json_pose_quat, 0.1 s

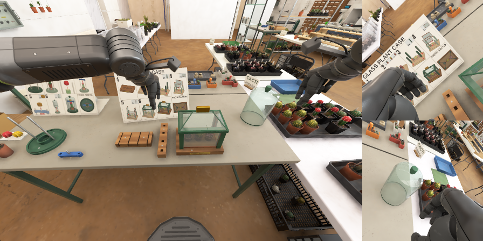R 459 -420 300, 0 0 -100, 88 -48 0, 16, tips 15 25 124, 15 69 126, 6 43 74, -10 40 66, -22 39 60. L 500 93 267, 1 -1 -100, -100 2 -1, 50, tips 15 -14 124, 21 -79 125, 4 -79 125, -12 -80 122, -28 -82 109. Base. Head -1 40. Camera 109 -3 537, 72 -1 -69, -1 -100 0
{"right": {"position": [0.459, -0.420, 0.300], "rotation": [0.000, 0.861, 0.509, 0.001], "gripper": 0.016, "thumb": [0.015, 0.025, 0.124], "index": [0.015, 0.069, 0.126], "middle": [0.006, 0.043, 0.074], "ring": [-0.010, 0.040, 0.066], "little": [-0.022, 0.039, 0.060]}, "left": {"position": [0.500, 0.093, 0.267], "rotation": [0.003, -0.698, 0.716, -0.007], "gripper": 0.050, "thumb": [0.015, -0.014, 0.124], "index": [0.021, -0.079, 0.125], "middle": [0.004, -0.079, 0.125], "ring": [-0.012, -0.080, 0.122], "little": [-0.028, -0.082, 0.109]}, "base": [0.000, 0.000, 0.000], "head": [-0.012, 0.700]}

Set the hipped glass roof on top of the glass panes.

{"right": {"position": [0.459, -0.419, 0.300], "rotation": [0.001, 0.861, 0.508, 0.001], "index": [0.015, 0.068, 0.126], "little": [-0.021, 0.039, 0.060]}, "left": {"position": [0.501, 0.129, 0.258], "rotation": [0.002, -0.706, 0.709, -0.001], "index": [0.021, -0.080, 0.125], "ring": [-0.012, -0.080, 0.121], "little": [-0.028, -0.081, 0.109]}, "head": [-0.013, 0.700]}
